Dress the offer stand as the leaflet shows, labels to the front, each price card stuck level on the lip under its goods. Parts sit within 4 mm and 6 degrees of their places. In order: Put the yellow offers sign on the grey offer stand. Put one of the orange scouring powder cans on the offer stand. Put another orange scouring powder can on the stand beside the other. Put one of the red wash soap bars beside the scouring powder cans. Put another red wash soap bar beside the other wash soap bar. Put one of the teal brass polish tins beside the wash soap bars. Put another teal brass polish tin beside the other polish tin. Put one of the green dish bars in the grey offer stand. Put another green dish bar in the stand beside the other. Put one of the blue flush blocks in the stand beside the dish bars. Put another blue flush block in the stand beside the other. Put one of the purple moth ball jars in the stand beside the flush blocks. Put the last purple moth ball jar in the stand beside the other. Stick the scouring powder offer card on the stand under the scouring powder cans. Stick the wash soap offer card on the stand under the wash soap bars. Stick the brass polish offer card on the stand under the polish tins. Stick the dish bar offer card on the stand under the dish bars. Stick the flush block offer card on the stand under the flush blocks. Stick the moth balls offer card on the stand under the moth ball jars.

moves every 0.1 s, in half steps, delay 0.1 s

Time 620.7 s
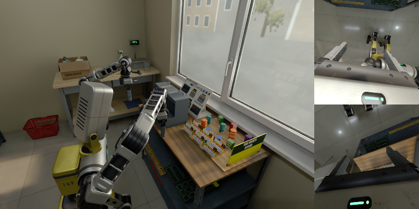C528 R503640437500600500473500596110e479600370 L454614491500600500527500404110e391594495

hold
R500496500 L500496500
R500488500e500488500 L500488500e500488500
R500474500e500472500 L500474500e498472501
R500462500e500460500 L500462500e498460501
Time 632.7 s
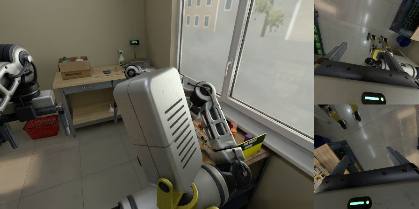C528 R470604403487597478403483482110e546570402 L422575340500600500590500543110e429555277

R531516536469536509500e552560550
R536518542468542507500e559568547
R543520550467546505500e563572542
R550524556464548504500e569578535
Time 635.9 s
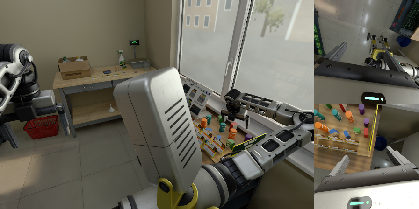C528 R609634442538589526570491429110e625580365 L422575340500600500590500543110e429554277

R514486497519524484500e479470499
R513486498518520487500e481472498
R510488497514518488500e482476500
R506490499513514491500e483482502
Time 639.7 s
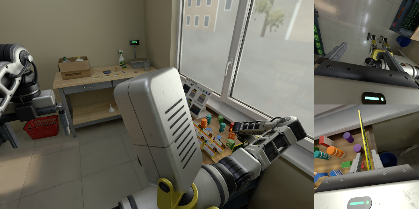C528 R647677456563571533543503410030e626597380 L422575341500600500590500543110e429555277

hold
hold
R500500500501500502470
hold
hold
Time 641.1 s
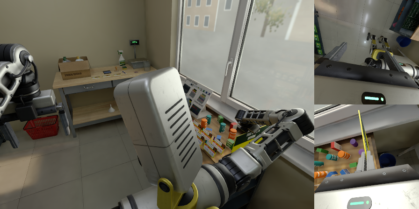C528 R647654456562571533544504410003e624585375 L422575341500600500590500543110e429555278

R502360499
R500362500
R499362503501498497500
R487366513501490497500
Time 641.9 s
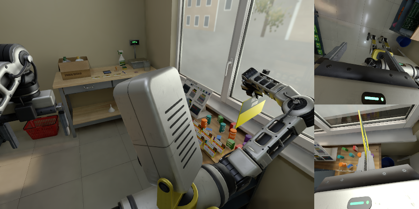C528 R637601465553571547564502424003e616569367 L422575340500600500590500543110e429554277

R404492594500428496500
R424500571501444497500
R450500547502462499500
R474500524502480499500
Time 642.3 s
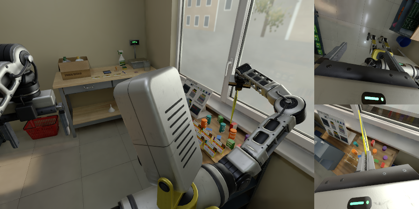C528 R619598483528571565592500461003e615573376 L422575341500600500590500543110e429554277

hold
hold
hold
R500502500 B503500500
B512500499
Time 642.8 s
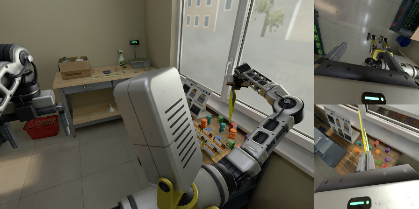C528 R617598485524570567594500466003e615574378 L422575340500600500590500543110e429554277

B525500497
B539500495
B550500494
B557500493
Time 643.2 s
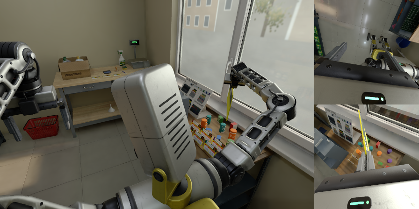C528 R614598492525570567594500465003e611574386 L418575350500600501591500542110e424554287

B560499493
B561499493
B558500493
B552500494
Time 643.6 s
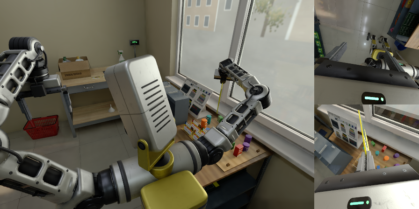C528 R607599514526570566593500463003e602574407 L408575376500600500591500540110e413554312

B542500495
B530500497
B517500498
B507500499
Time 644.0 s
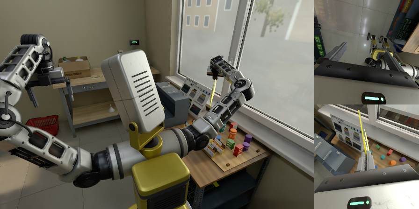C528 R602599531528570566592500461003e595574423 L400575395500600500592500539110e405554331

B510500501
B523500502
B539500503
B550500504
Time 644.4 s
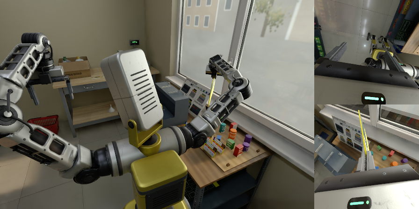C528 R600598534527570566592501462003e593574429 L399574398500600501592500539110e403554337

B557500504
B561500504
B561500505
B558500505
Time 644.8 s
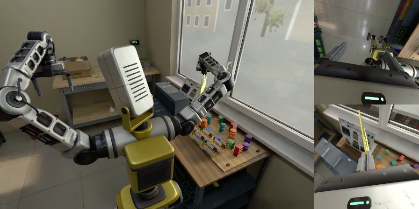C528 R588599558527570566593500463003e583574452 L388575420500600500592500540110e393554357

B552500504
B543500503
B531500502
B518500501
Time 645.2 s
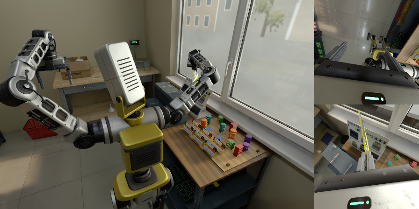C528 R576599581526570566593500464003e572574474 L378575441500600500591500541110e385554377

R502496495
hold
hold
hold
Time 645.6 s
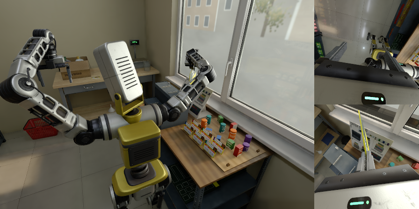C528 R574599585526570566593500464003e570574479 L377575444500600500591500542110e383554381

hold
hold
hold
R486500512500490500500
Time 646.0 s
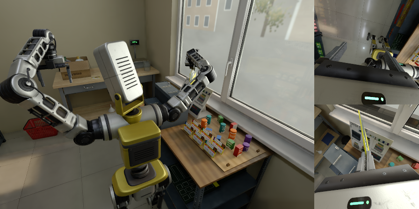C528 R574599585526570567593500464003e570574478 L377575444500600500591500542110e383554381

R469500528500478500500
R445500552499464498500
R424500571501450497500
R410500580500440496500
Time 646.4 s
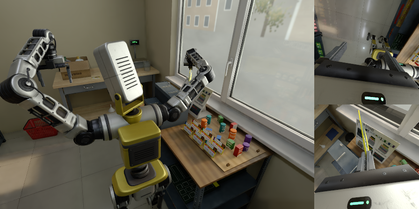C528 R567599591515571569598500479003e568575483 L377575444500600500591500542110e383554381

R407502582500436496500
R415512576501440497500
R427526565502450499500
R451536542502466499500
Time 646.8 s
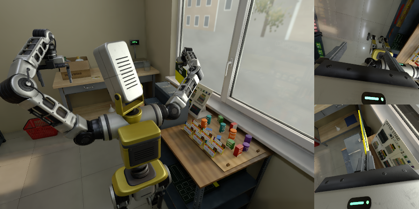C528 R548600608485571569597497524003e556581501 L377575444500600500591500542110e383554381

R476540519502484499500
R495526503
hold
hold
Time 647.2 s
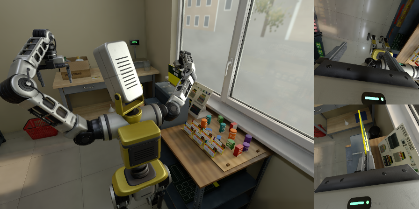C528 R542608614475571566592497539003e551586508 L377575444500600500591500542110e383554381

hold
R505506502499500503500
R510514502496500506500
R510516502498500505500
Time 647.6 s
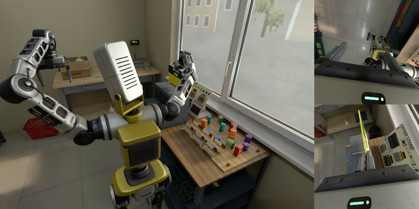C528 R542608614474571566592497539003e551587508 L377575444500600500591500542110e383554381

R501514502
R499512498500500500500
R498512496
R497514499
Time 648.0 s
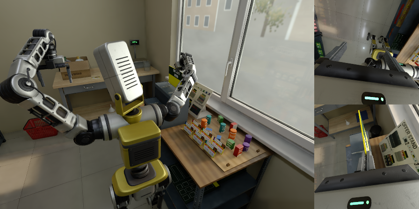C528 R543611614473571565592500539003e552588508 L377575444500600500591500542110e383554381

R496518500
R496522502
R496524504
R496524504
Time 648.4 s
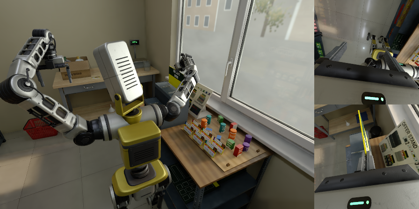C528 R543612613472569567592499539003e555588506 L377575444500600501591500542110e383554381

hold
hold
R497512508
R499504507
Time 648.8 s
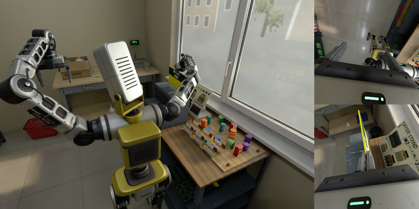C528 R543613613472569567592499539003e555588506 L377575444500600501591500542110e383554381

R499498507
R500492504
R501492502
hold
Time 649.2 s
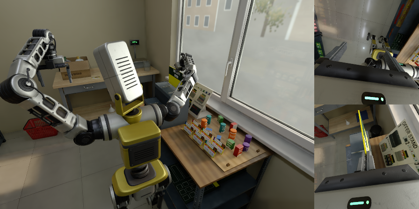C528 R543612614472571565592500539003e552588508 L377575444500600500591500542110e383554381

hold
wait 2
R500500500
R500502500
R502504499
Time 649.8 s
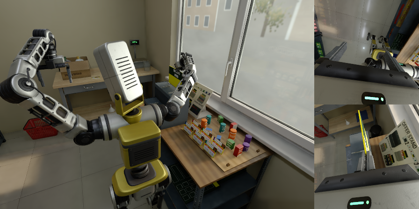C528 R543611614473571565592500539003e552588508 L377575444500600500591500542110e383554381

R499506498
R499508498
R496512497
R496512497
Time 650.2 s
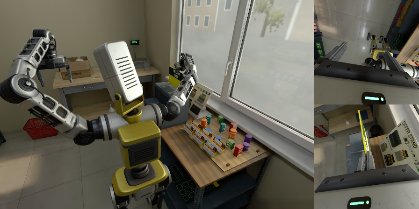C528 R543612614473571565592500539003e553588507 L377575444500600500591500542110e383554381

R496512497
R497510499499500503500
R498506501
hold
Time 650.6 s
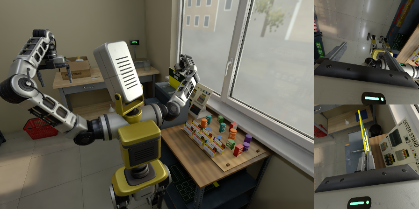C528 R543615613473571565592500539003e555589506 L377575444500600500591500542110e383554381

hold
R499500498
hold
hold
R499502498501500502521
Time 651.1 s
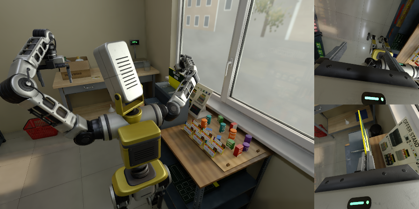C528 R543615613473571565592500539003e555589507 L377575444500600500591500542110e383554381

hold
R500502500
hold
R501496497
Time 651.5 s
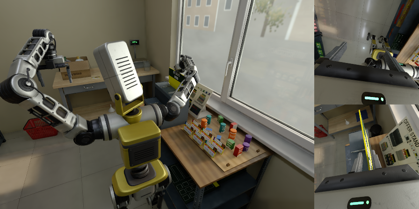C528 R543615613473570565592500539024e555589506 L377575444500600500591500542110e383554381

R504488489
R509476478
R515466468
R515464468
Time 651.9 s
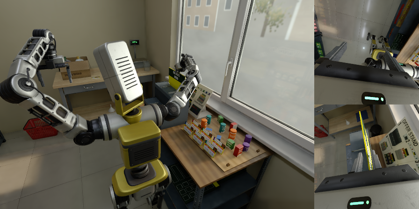C528 R544612610472570566592500539024e557587504 L377575444500600500591500542110e383554381

R512472474
R505484484
hold
R502500499
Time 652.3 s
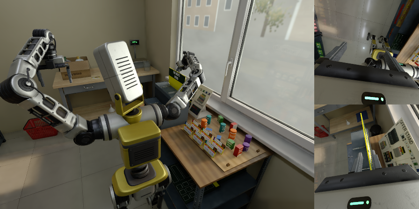C528 R546606605472570566592500539024e562585499 L377575444500600500591500542110e383554381

hold
hold
R512494488496508500540
R528486471493518499540
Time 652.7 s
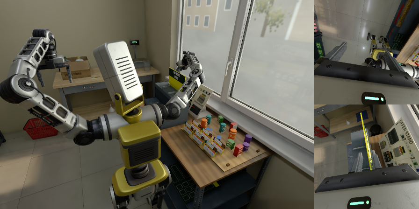C528 R546607605473571565593500538024e562585499 L377575444500600500591500542110e383554381

R549476447488532499536
R568468426484546499500
R582468413479556499500
R587476406476562501500
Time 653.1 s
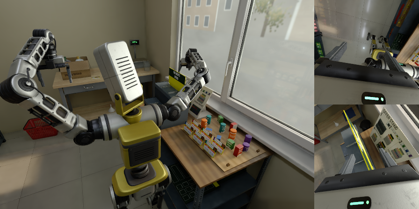C528 R558601592491577563599502511072e567580490 L377575444500600500591500542110e383554381

R586506404476568505500
R580540409476572510500
R566580425478570515500
R549606440483566520500
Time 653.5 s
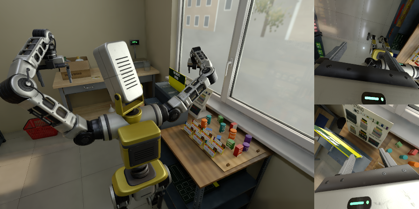C528 R576605573515587547592506461072e572576478 L377575444500600500591500542110e383554381

R538620450486562521500
R535622454486560521500
R533622455486558521500
R532620455486558521500
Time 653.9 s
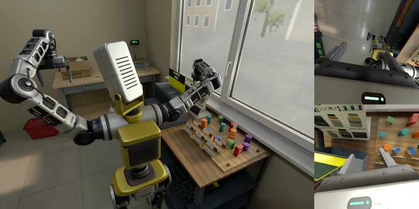C528 R585631562519594530563512423072e578582474 L377575444500600500591500542110e383554381

R530620456487558520500
R530620456487558520500
R529620455487558520500
R530618456487558520500
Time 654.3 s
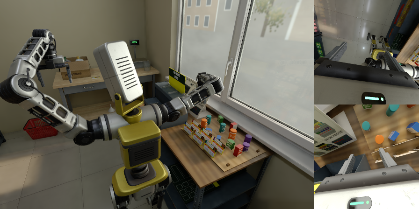C528 R591657552513598513522510403072e582589474 L377575444500600500591500542110e383554381

R529610459489556519500
R524600463490550516500
R518574473493536512500
R512548483495522507500
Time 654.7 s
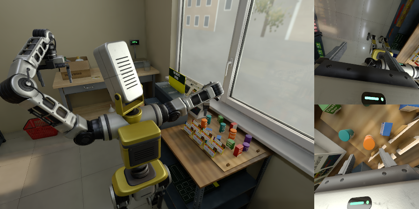C528 R597680544503600502482502402072e584597476 L377575444500600500591500542110e383554381

R505522491497510504500
hold
R500500500500500500500
hold
R500502500
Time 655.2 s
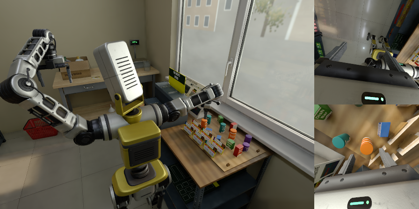C528 R598685542500600500475500403072e584600478 L377575444500600500591500542110e383554381

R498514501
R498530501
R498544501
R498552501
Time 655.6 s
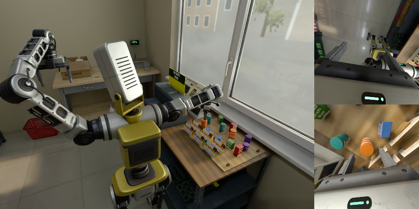C528 R598689542500600500475500403072e584602478 L377575444500600500591500542110e383554381

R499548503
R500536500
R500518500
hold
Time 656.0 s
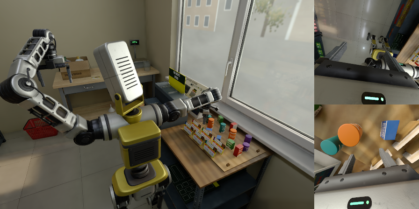C528 R597698542500600500475500403072e585608480 L377575444500600500591500542110e383554381

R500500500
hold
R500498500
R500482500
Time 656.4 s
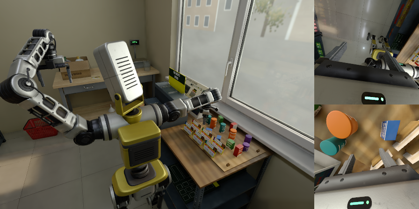C528 R598698542500600500475500403072e585609480 L377575444500600500591500542110e383554381

R502464499
R513448494500504500500
R530444483500508500500
R564460466500516500500
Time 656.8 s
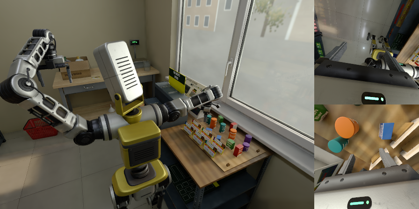C528 R599690541500600500473500404072e584604479 L377575444500600500591500542110e383554381

R594480451500522500500
R607492445500526500500
R601492448500526500500
R574494461500518500500
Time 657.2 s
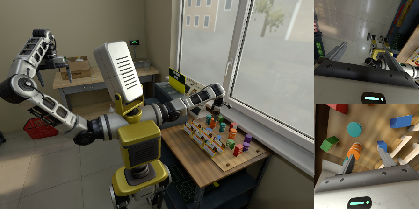C528 R619685531500600500457500410072e585599476 L377575444500600500591500542110e383554381

R547496477500510500500
R523500488497506499500
R507500496
hold
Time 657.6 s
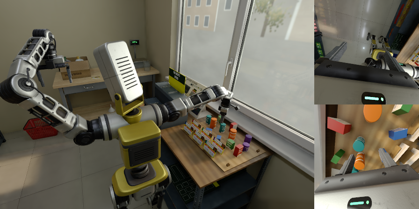C528 R628685527500600500451500413072e586602476 L377575444500600500591500542110e383554381

hold
B504500500
B517500500
B532500500
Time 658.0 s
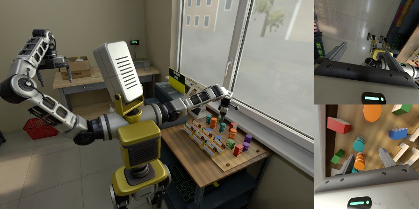C528 R628685527500600500450500413072e585602476 L376575445500600501591500542110e382554382

B543500501
B543500501
B533500500
B516500500
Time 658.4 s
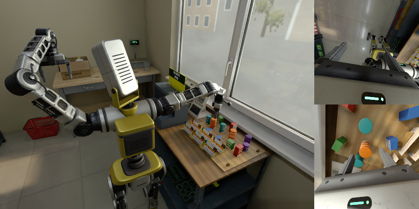C528 R620685544500600499451499413072e578602491 L368575462500600500591500542110e376554396

hold
hold
hold
hold
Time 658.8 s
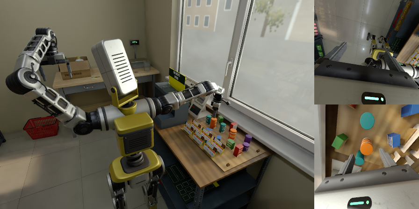C528 R620685545500600499451500413072e577602495 L368575462500600500591500542110e374554400

hold
hold
R500514500
R498532501
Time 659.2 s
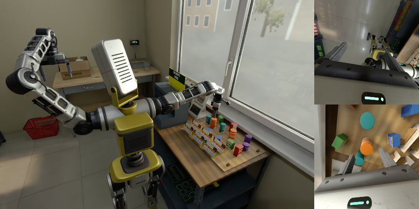C528 R620685545500600500451500413072e577602495 L368575463500600500591500542110e374554400

R496548502
R496552502
R498546501
R500536500503500501500
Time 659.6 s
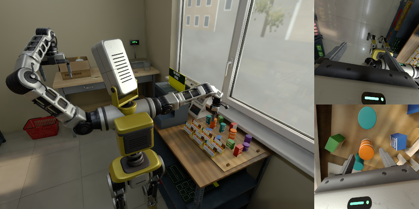C528 R619695546500600499451499413072e577607497 L368575463500600500591500542110e374554400

R500520500
R500506500500500500500
hold
hold
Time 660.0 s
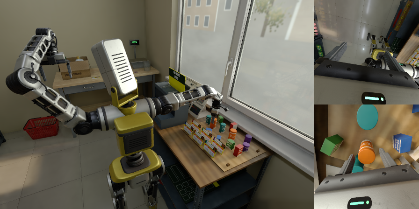C528 R619699546500600500451500413072e577610498 L368575463500600500591500542110e374554400

R500500500500500500462
hold
hold
hold
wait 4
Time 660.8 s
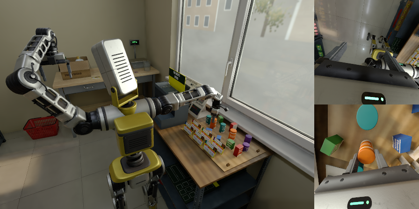C528 R619699546500600500451500413045e577610498 L368575463500600500591500542110e374554400

R500496500
R500480500
R500458500500496500500
R500428500500478500500
R500404500500460500500
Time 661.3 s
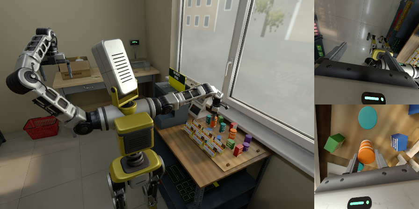C528 R619693546500600500454500411045e577607497 L368575463500600500591500542110e374554400

R500384500500440500500
R500372500500424500500
R500366500500418500500
R499368498500418500500
